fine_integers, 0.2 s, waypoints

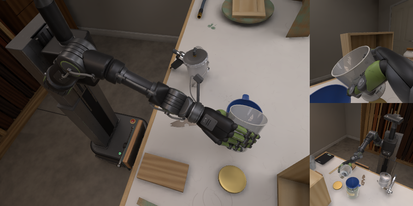R 744 -199 1138, 75 33 -58, 59 -73 35, 83, tips 16 0 113, 25 101 108, 6 97 115, -12 97 112, -29 95 93. Camera 635 -498 1678, -25 50 -83, 95 29 -12
74370,-19862,113839,25311,11566,14397,8343,1644,-42,11251,2478,10143,10760,634,9700,11468,-1195,9673,11174,-2892,9458,9252

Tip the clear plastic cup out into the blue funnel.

74346,-19868,113888,25309,11568,14387,6810,1468,1222,11250,2461,9789,10832,712,8521,11544,-1163,9053,11335,-2891,9455,9255
